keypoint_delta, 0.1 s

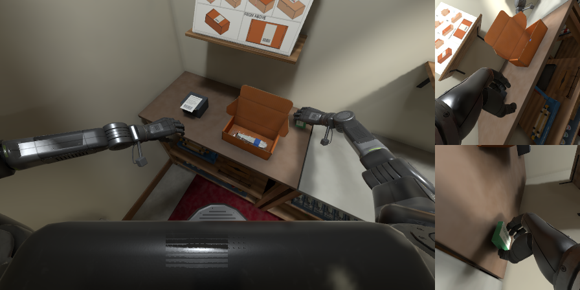R 469 622 533, 23 80 56, -89 -5 45, 44, tips 15 17 124, 21 77 126, 4 75 125, -13 71 122, -27 73 109. L -180 520 355, 16 92 36, -85 31 -42, 40, tips 15 -19 124, 21 -74 125, 4 -75 125, -13 -75 122, -27 -77 109. Base. Head 0 58. Camera 1410, 0 86 51, 100 0 0

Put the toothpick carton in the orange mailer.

R497472484487500507513501494t501510499i500491499m500496500r500498500l500498500 L500500500504498501496501498t500500500i500500500m500500500r500500500l500500500 B500500500
